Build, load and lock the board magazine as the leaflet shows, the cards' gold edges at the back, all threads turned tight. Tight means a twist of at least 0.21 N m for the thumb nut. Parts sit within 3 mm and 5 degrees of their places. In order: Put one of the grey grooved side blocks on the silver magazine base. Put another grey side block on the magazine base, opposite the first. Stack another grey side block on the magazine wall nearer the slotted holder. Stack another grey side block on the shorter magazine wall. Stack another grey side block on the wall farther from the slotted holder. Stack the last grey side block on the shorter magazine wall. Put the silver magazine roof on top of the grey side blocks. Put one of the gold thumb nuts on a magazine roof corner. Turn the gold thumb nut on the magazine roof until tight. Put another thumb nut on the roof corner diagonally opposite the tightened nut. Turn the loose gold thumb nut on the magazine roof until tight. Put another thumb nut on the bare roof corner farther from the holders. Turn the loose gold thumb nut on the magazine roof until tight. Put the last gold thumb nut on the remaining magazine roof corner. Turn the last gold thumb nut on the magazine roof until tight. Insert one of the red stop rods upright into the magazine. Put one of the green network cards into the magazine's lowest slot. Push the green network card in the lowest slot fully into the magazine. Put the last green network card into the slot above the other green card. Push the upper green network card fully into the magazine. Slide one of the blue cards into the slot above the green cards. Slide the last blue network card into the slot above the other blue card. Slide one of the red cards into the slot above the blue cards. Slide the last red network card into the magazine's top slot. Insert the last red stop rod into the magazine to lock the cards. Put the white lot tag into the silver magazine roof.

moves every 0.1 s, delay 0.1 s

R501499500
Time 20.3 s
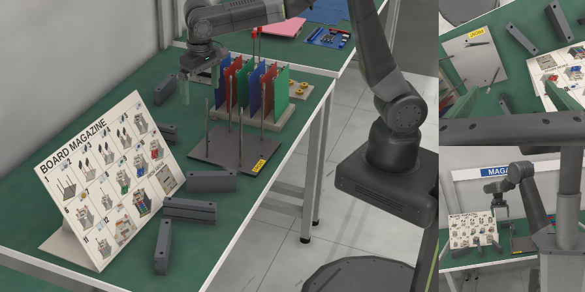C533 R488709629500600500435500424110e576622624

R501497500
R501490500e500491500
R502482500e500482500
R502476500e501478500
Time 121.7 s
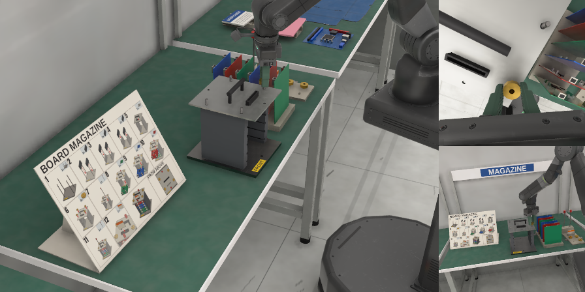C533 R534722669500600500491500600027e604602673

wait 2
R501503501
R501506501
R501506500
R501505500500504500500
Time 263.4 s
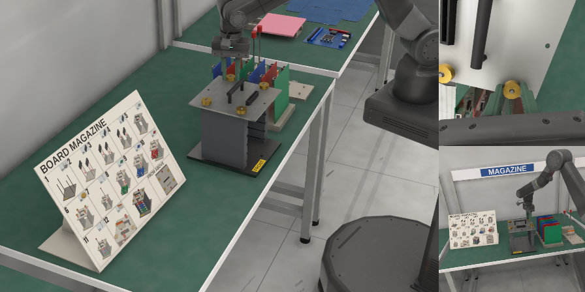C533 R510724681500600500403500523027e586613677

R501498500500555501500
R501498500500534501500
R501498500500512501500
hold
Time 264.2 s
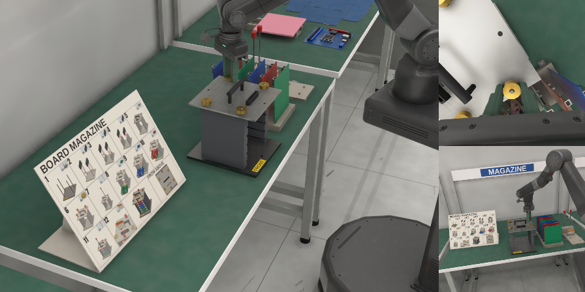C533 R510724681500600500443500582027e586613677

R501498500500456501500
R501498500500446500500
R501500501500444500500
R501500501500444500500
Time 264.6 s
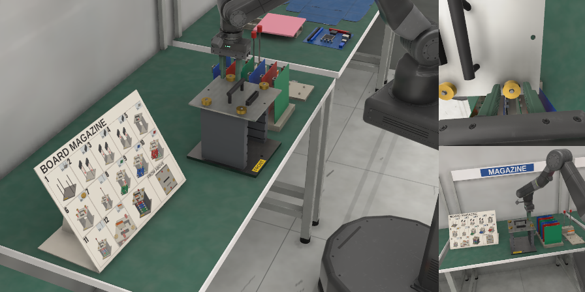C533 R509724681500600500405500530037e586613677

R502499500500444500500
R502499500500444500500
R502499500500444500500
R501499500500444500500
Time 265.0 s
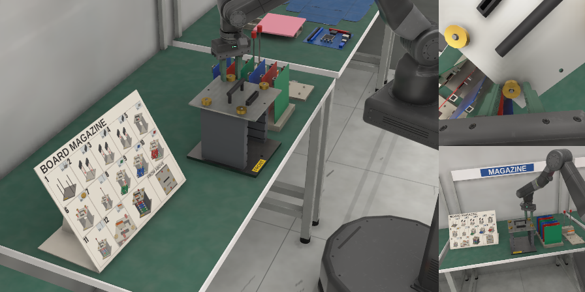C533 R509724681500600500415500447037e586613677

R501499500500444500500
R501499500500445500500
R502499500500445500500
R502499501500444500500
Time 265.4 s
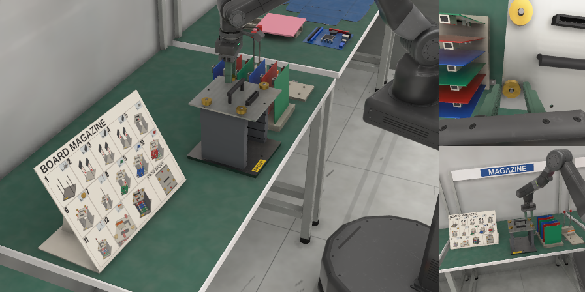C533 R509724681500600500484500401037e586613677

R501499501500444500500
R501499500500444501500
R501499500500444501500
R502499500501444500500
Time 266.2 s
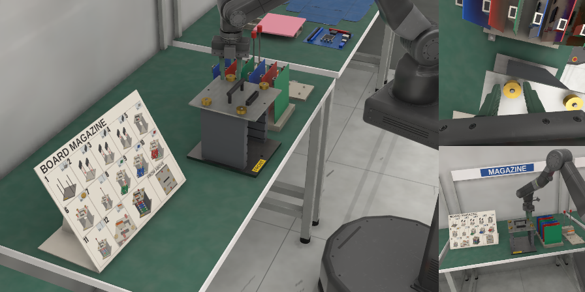C533 R509724681500600500600500498037e586613677

R501499500500448500486
R502499501500468500500
R502499501500494500500
R501499500500524501500
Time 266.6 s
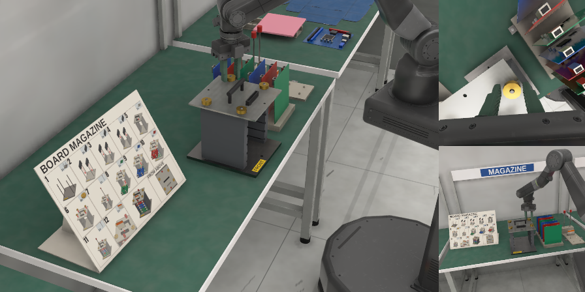C533 R510724682500600500584500555029e586613677

R501499500500547501500
R501499500500557500500
R501499500500559500494
R501499500500559500500
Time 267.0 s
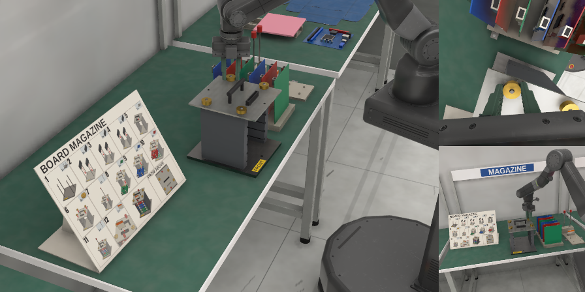C533 R510724682500600500599500488028e586613677

R501499500500558501500
R500499500500558501500
R500499500499559500500
R501499500499559500500
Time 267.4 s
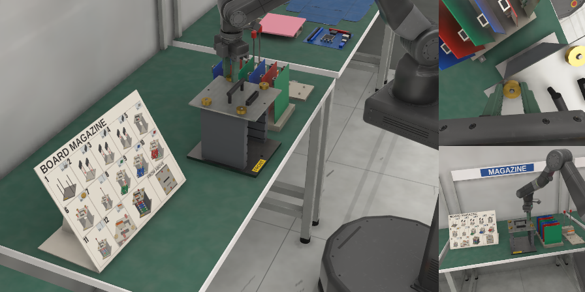C533 R509724681500600500553500415028e586613677

R501499501500559500500
R501499500500559500500
R501499500500559500500
R501499500500559500500
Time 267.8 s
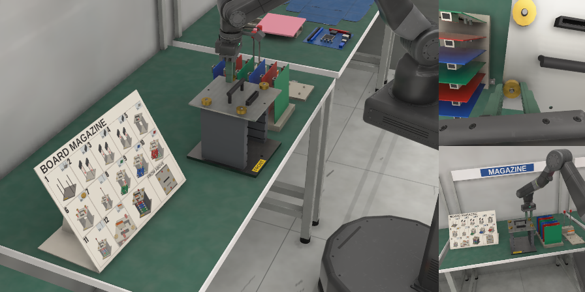C533 R509724681500600500466500406027e586613677

R501499500500559500500
R501499500500559500500
R501499500500559500500
R501499500500558500500
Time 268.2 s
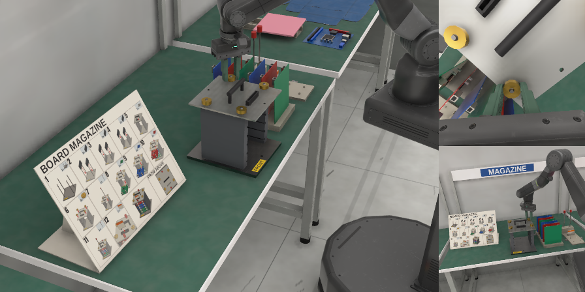C533 R510724682500600500405500469027e586613677

R501498500500558500500
R501498500500559500500
R501498500500559500500
R500498500500559500500
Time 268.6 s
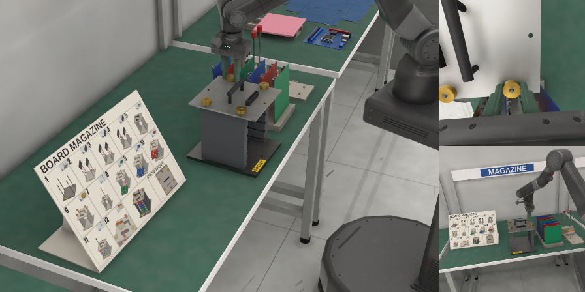C533 R510724682500600500416500554027e586613677

R500498500500555501500
R500498500500534501500
hold
hold
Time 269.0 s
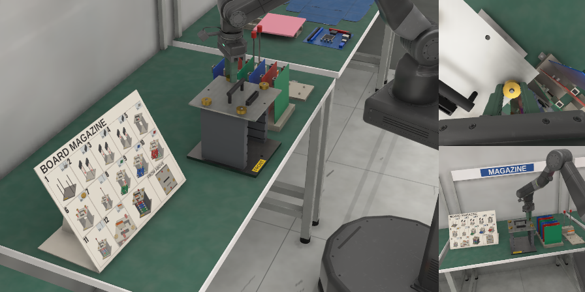C533 R510724681500600500465500594027e586613677

R500498500500500501500
hold
R500498500500500501510
hold
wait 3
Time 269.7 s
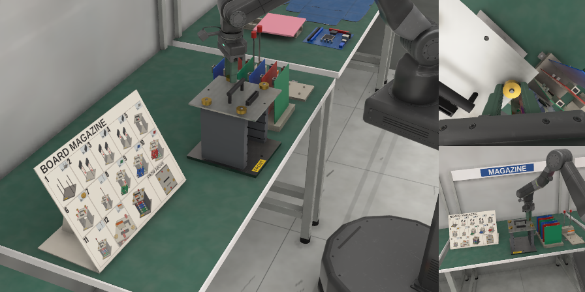C533 R510724681500600500466500594037e586613677

hold
R502499500500496500500
R502499500500478500500
R501499500500459500500
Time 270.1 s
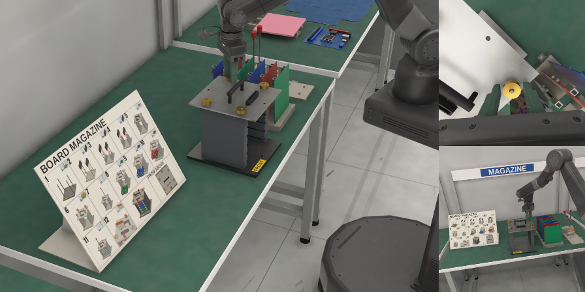C533 R509724681500600500459500591037e586613677

R501499501500450500500
R501500501500449500500
R502499500500449500500
R502499500500449500500
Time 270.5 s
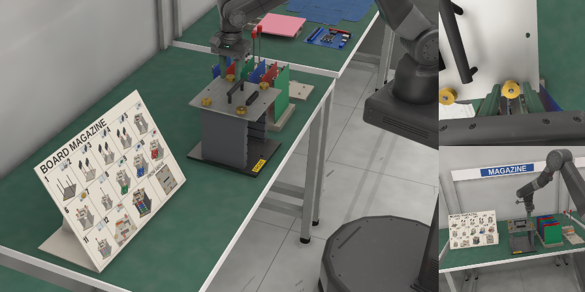C533 R509724682500600500408500539037e586613677

R501499500500449500500
R501499500500452500500
R501499500500470500500
hold
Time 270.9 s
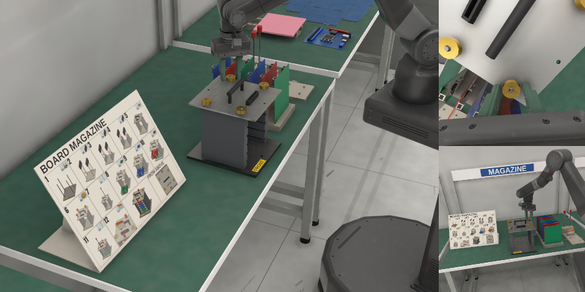C533 R509724681500600500405500469037e586613677

hold
R502499500500500500486
hold
hold
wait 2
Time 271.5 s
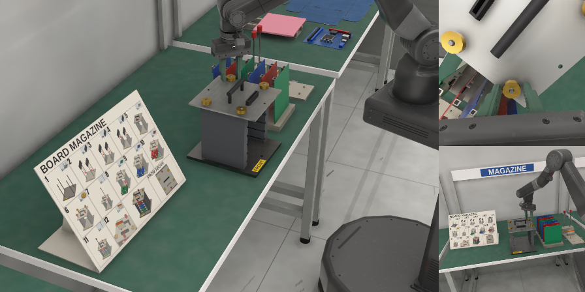C533 R510724681500600500406500465036e586613677

hold
R501499500500504501500
R501499500500522501495
R501499500500541500500
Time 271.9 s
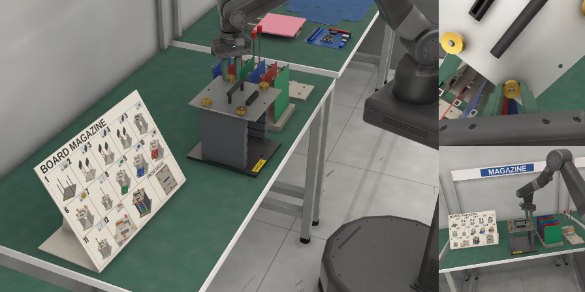C533 R510724681500600500405500467027e586613677

R501499500500550500500
R501499500500552500500
R501499500500552500500
R501499501500549501500
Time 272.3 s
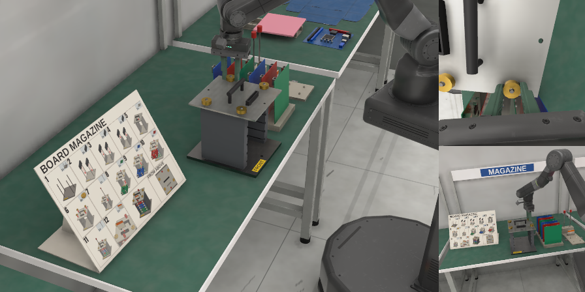C533 R510724681500600500407500536027e586613677

R501499501500531501500
R501499501500511500500
hold
R501499500500501500504
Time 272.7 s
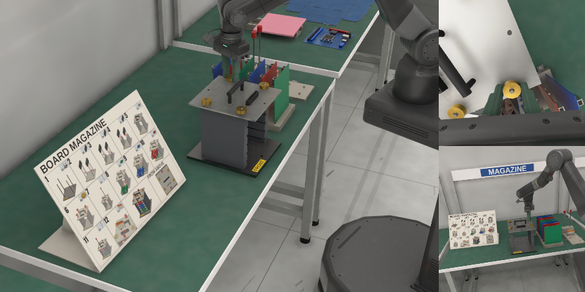C533 R510724681500600500432500573029e586613677

hold
R501499500500500500513
hold
hold
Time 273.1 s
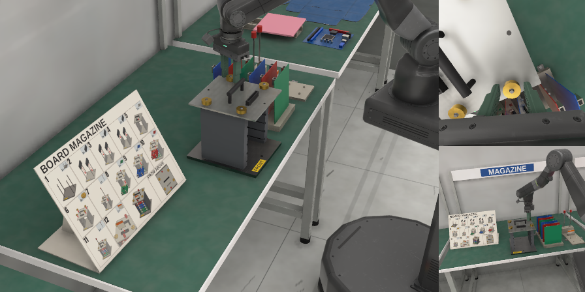C533 R510724681500600500432500574042e586613677

hold
R501491501
R502482502500500501493
R503479506
R506481514
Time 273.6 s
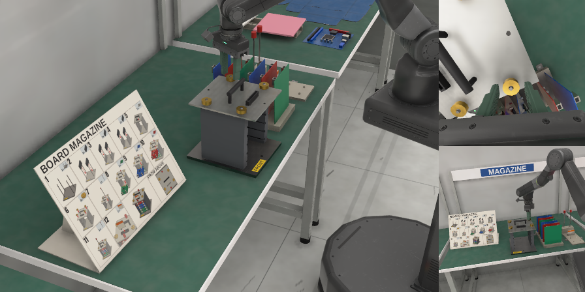C533 R509721682500600500433500574042e588612678

R509484528
R512487542
R515490553
R517492558
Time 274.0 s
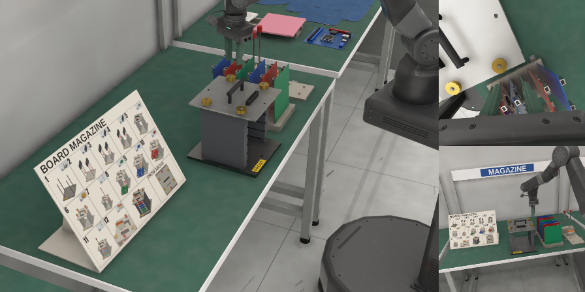C533 R513714693499600500433499574035e593608683

R517494560500499500500
R518496560
R518498560
R517499560
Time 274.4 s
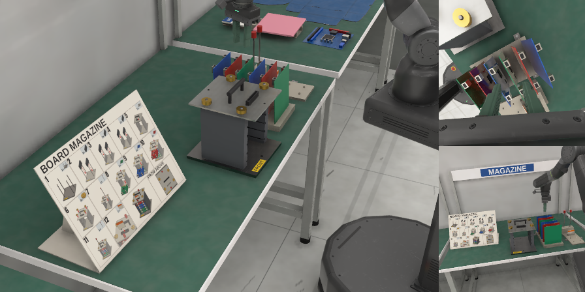C533 R520711720499600499432500573035e596606695

R517501560501499500500
R517502559
R516503553
R514503545
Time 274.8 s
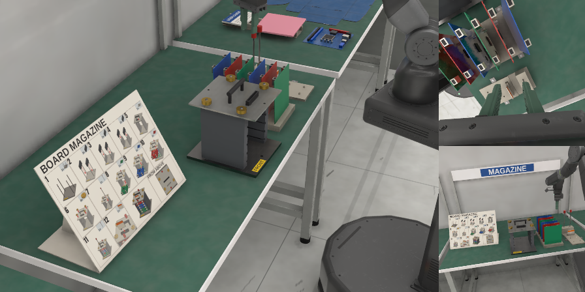C533 R527712746499600500431500573035e597607707

R510504533
R506504521
R503502510500499500500
hold
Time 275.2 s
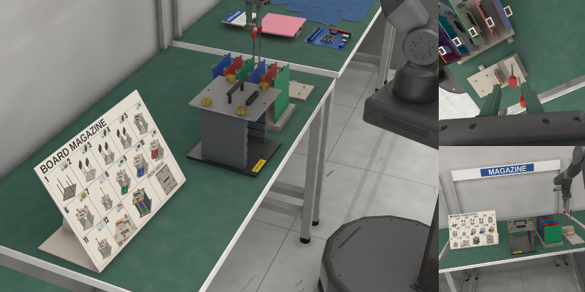C533 R531714762499600500431500573035e596609715

hold
hold
hold
hold
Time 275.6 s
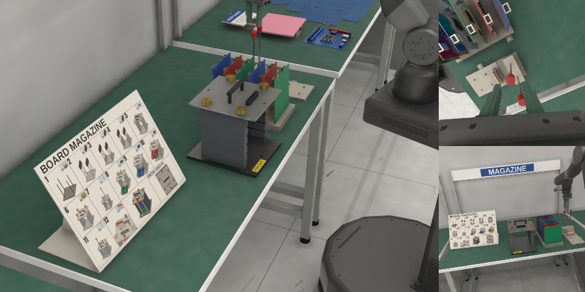C533 R531714763499600500431500572035e596609715

hold
R501499499
hold
R501499499
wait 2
R501506499501501500500
R500512498
R500517498
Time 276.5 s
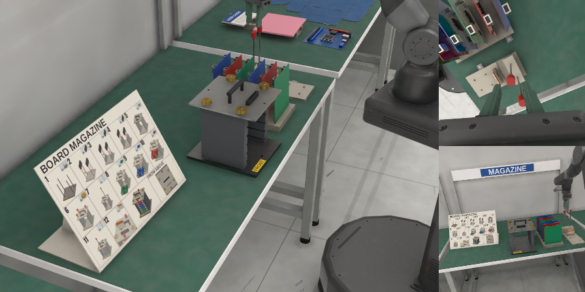C533 R531715762500600500431499572035e596609715

R501520499
R502518500
R501513500
R501506500
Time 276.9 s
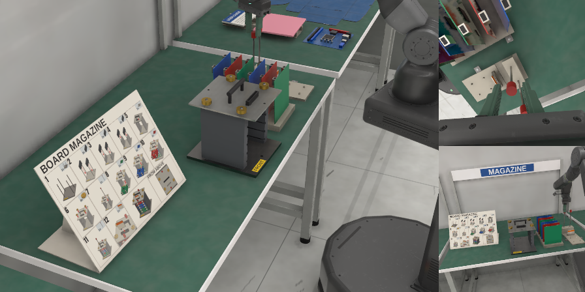C533 R531723762500600500431499573035e593612716

R501501500
hold
R501499500500500500465
hold
hold
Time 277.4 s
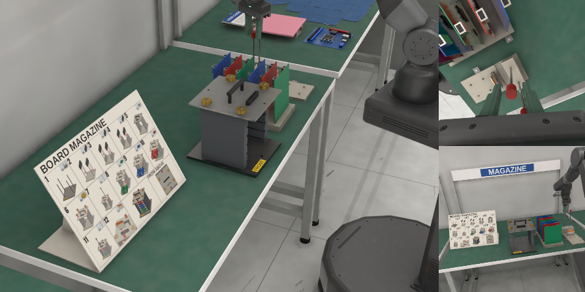C533 R531725762500600500431500573035e592613717

hold
hold
R501499500
hold
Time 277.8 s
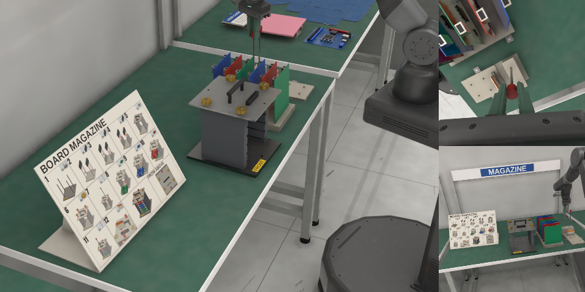C533 R531725762500600500431500573017e592613717

hold
R501489500
R501477500
R501464499
R501454498500499501500
R499445493500494500500
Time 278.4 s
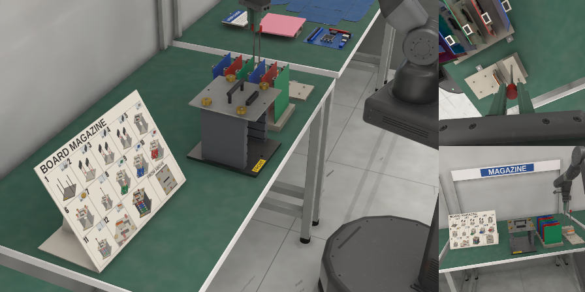C533 R531716762500600500431500573017e595610715

R497442486500488500500
R494444476500480500500
R491447467500471500500
R489453459500464500500
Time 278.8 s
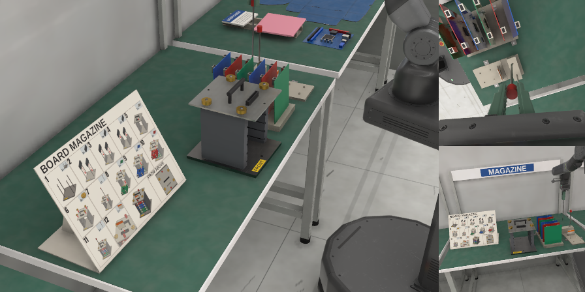C533 R529692756500600500419500559017e604603709

R488459454500460500500
R486464450500458500500
R485469446500456499500
R484476443500456499500
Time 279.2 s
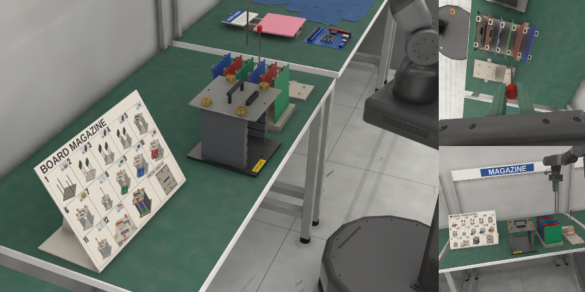C533 R523673736499600501400499503017e608599699

R483482442500457500500
R483488441499459500500
R482493440499460500500
R481498439499461500500
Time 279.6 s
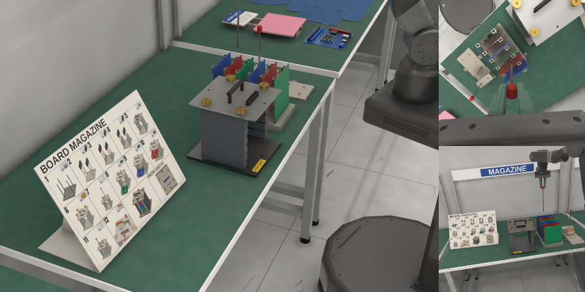C533 R515665710500600501420501441017e606600690

R482501440500463500500
R483504445500467500500
R485504453499472500500
R488505467499481501500
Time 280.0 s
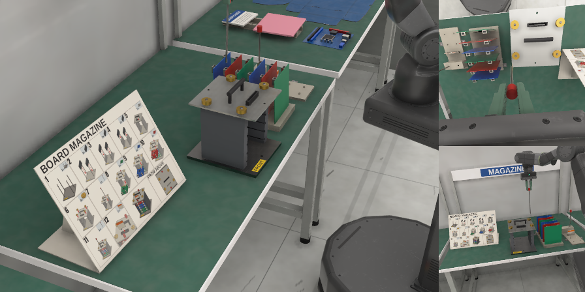C533 R506665684500600501464501407017e599604680

R491505479500489501500
R496502491500495500500
R500500497
hold
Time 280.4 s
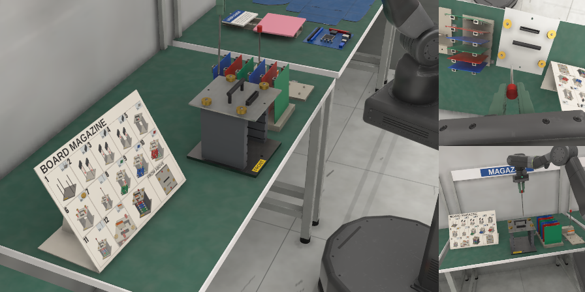C533 R502667673500600501484501401017e595607675

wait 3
R502499501
R502499502
hold
hold
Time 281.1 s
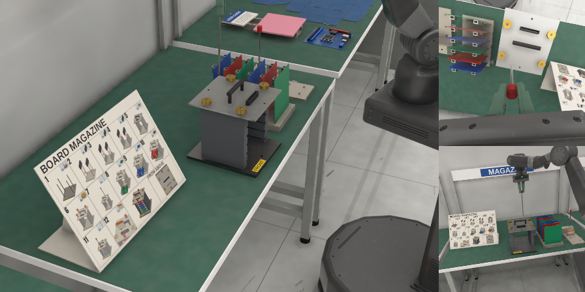C533 R502667673500600501484501401017e595607676

hold
R497503496
R491508491
R486513487
R485514486
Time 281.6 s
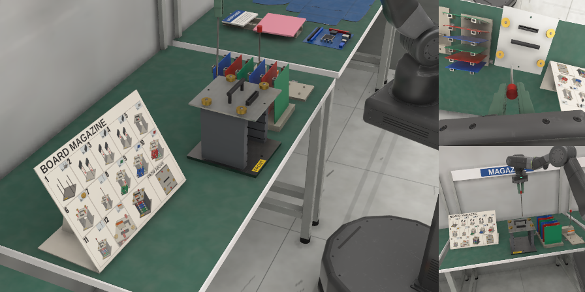C533 R500669671500600501484501401017e592609675

R489513490
R495512495
R500510498
R502509499
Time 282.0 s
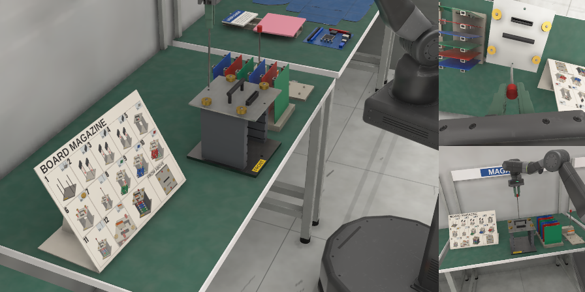C533 R494676667500600501484501401017e587614672

R502505500
hold
hold
R500508501
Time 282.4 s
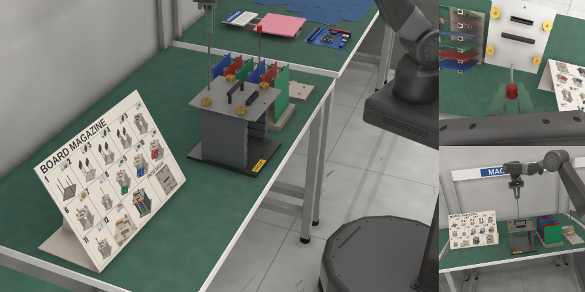C533 R494679667500600501484501401017e587614672

R500520501499500499500
R499532502
R499540502
R501547501499500500500
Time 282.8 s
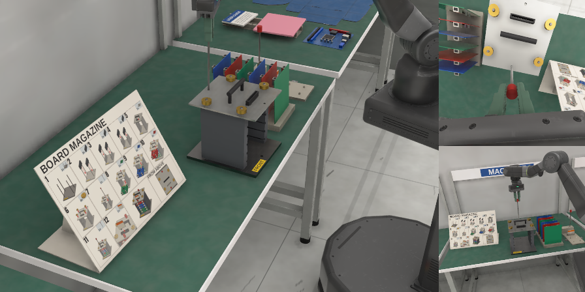C533 R494687667501600500484500401017e585615672

R501551500
R501550500
R502545500
R502534500
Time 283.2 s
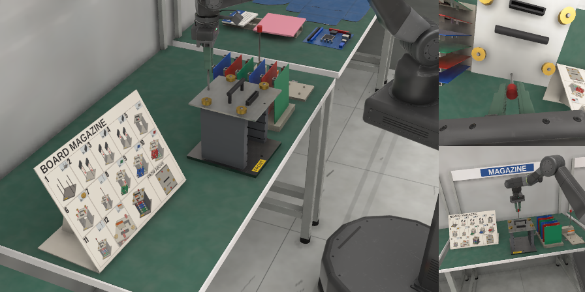C533 R493709667502600499484499401017e580620671

R502523500
R501515500
R501511500
R502509501
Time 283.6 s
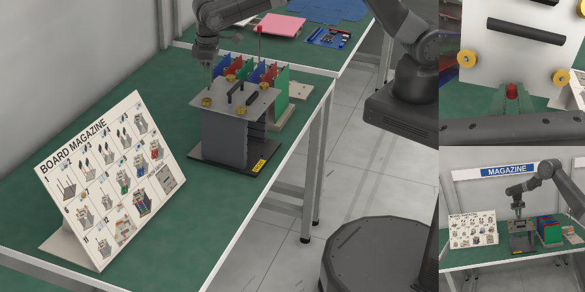C533 R493722667501600499484499401017e577624670

R502508501
R501504500
hold
hold
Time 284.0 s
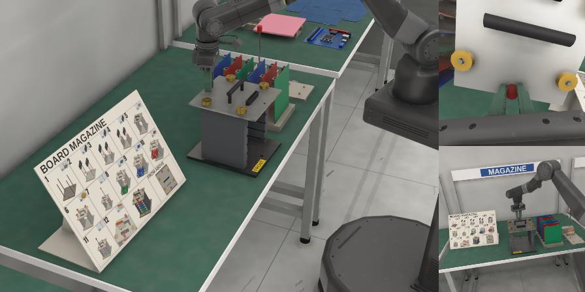C533 R493725667501600499484499401017e576625670

hold
R501499500500500500511
hold
hold
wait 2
